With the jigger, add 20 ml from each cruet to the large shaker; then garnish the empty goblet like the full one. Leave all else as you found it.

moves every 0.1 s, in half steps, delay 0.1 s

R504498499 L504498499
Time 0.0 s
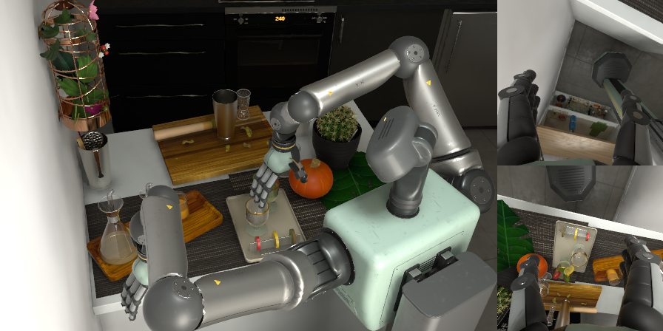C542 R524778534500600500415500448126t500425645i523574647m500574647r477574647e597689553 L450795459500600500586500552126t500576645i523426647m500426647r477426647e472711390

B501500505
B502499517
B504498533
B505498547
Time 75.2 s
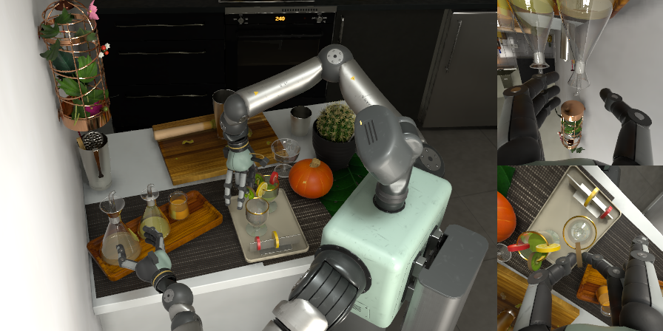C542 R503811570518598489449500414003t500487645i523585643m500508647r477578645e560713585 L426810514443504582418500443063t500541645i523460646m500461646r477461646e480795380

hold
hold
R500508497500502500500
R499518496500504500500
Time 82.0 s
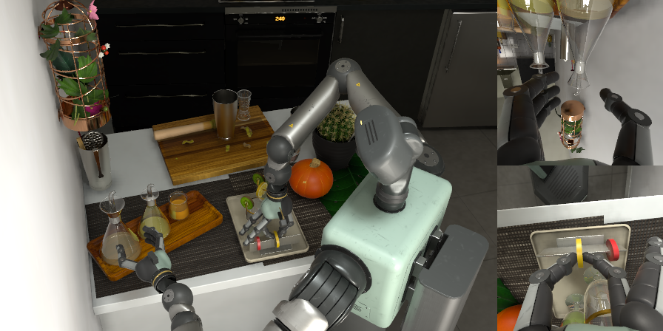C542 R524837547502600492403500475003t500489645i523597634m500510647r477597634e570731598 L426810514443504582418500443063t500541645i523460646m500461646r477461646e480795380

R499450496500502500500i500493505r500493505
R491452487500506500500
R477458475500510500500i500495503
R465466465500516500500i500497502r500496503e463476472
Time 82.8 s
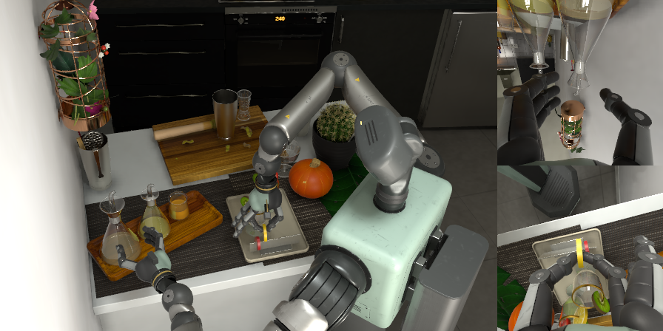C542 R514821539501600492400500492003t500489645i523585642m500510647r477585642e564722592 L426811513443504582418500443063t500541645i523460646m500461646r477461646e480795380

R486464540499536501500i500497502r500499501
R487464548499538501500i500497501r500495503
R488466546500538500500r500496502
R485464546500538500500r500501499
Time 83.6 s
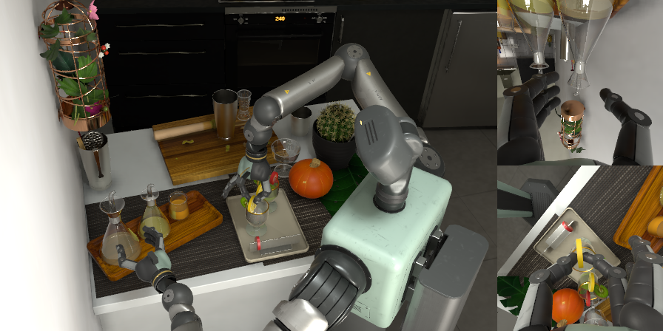C542 R506808556496600492411500545003t500489645i523579645m500510647r477582643e573718595 L426810513443504582418500443063t500541645i523460646m500461646r477461646e480795380

R501520504501504501500
R503518500
R504508499
hold
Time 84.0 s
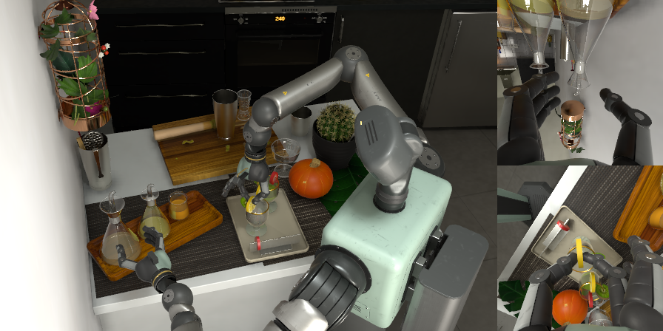C542 R506811557496600493413500550003t500489645i523578645m500510647r477578645e573720595 L426810514443504582418500443063t500541645i523460646m500461646r477461646e480795380

R503500500
hold
hold
R503504500
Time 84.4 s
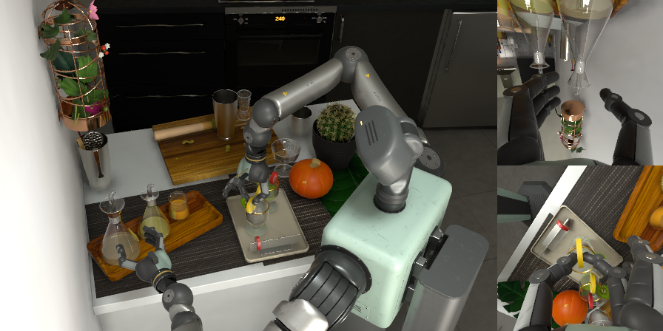C542 R506811557496600493413500550003t500489645i523578645m500510647r477578645e572721596 L426810513443504582418500443063t500541645i523460646m500461646r477461646e480795380

R503512500
R504520502
R503524500
R504526499
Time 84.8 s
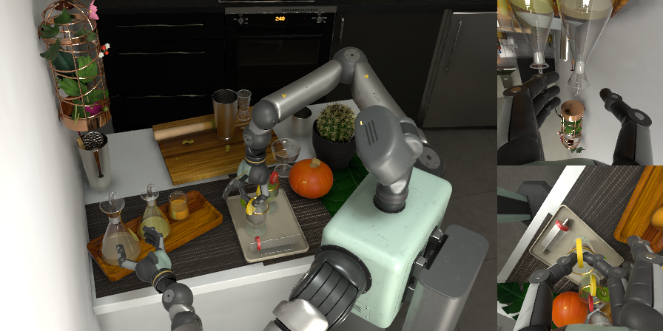C542 R506814558496600493413500550003t500489645i523578645m500510647r477578645e572722596 L426810513443504582418500443063t500541645i523460646m500461646r477461646e480795380

R504524499
R503522500
R503518500500502500500t500505498m500492497
R503508500t500502499m500497499
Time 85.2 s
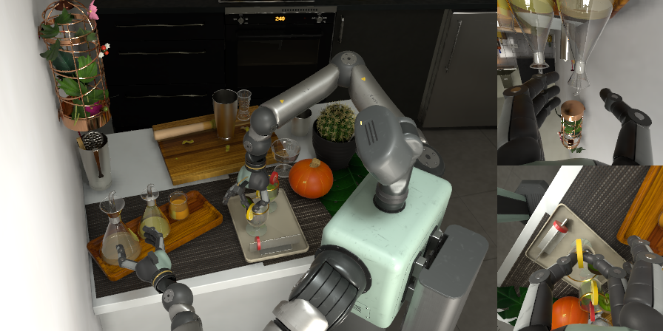C542 R506820558496600493413500550003t500489645i523578645m500510647r477578645e571725597 L426810514443504582418500443063t500541645i523460646m500461646r477461646e480795380

Rt500499500m500501500
hold
Rt500499500
Rt500499500m500501500
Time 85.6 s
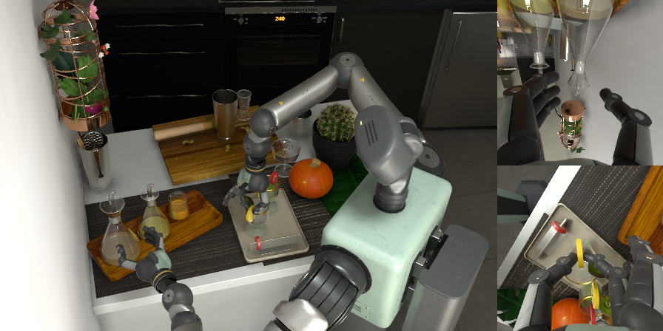C542 R506821558496600493414500550006t500488645i523578645m500511647r477578645e571726597 L426810514443504582418500443063t500541645i523460646m500461646r477461646e480795380

Rt500497500m500503500
Rt500493499i500508496m500507499r500508496
Rt500492499i500516491m500507499r500514492
Rt500494500i500517490r500515491
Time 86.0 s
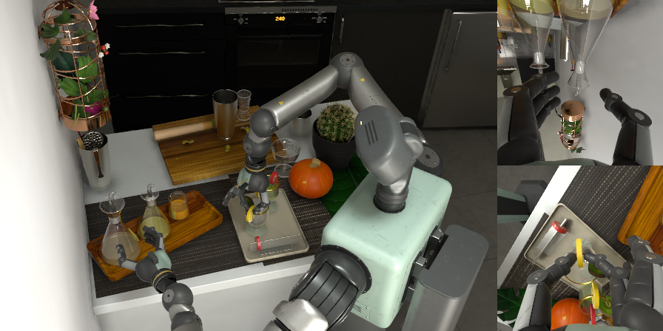C542 R506821558496600493414500550012t500485645i523579644m500514647r477580644e571726597 L426810514443504582418500443063t500541645i523460646m500461646r477461646e480795380

Ri500515490m500503500r500513491
Ri500510492r500511491
R503496500i500506495r500508493
R503478500i500504497
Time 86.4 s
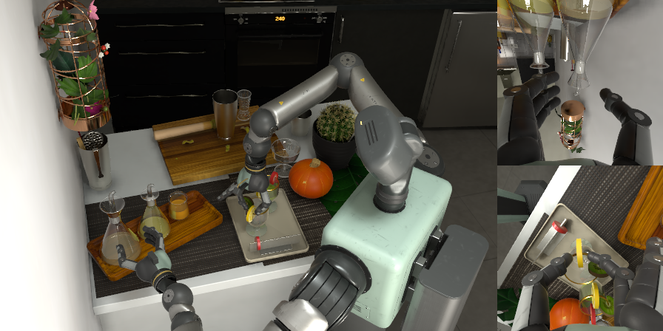C542 R506821558496600493414500550022t500479645i523599633m500519646r477597634e571726597 L426810514443504582418500443063t500541645i523460646m500461646r477461646e480795380

R504458499500498500500r500503498e506474495
R506456495501492501500e502472490
R506464489503486500500e499474490
R506476483501476499500
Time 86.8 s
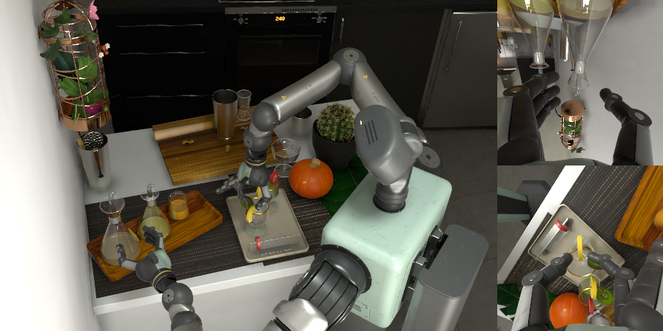C542 R506814557495600493412499548023t500479645i523603629m500519646r477603629e572722596 L426810514443504582418500443063t500541645i523460646m500461646r477461646e480795380

R508484479503468500500
R511490476504466499500
R512492475504464499500
R512492475504464499500
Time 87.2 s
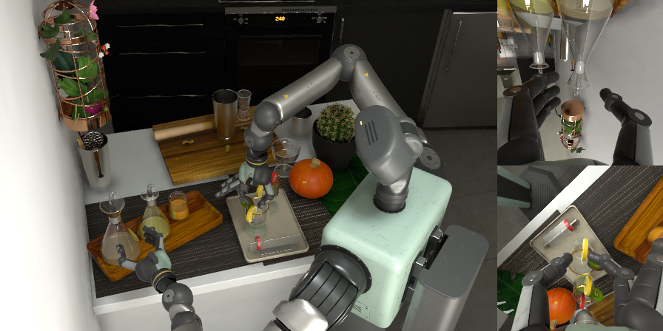C542 R507810553497600495404499528023t500479645i523602629m500519646r477602629e570718594 L426810514443504582418500443063t500541645i523460646m500461646r477461646e480795380

R512492475504464499500
R511502476504464499500
R511516476503466500500e479498486
R511538479503470500500e476508489
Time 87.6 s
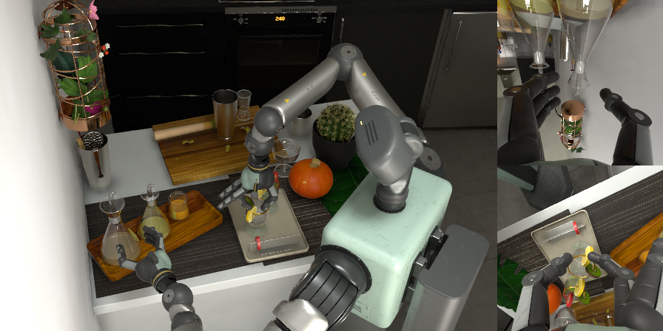C542 R509810548499600498400499501023t500479645i523602629m500519646r477602629e567716591 L426810513443504582418500443063t500541645i523460646m500461646r477461646e480795380

R509554483503472500500
R508558488503480500500
R506552492500488500500
R504546496500494500500
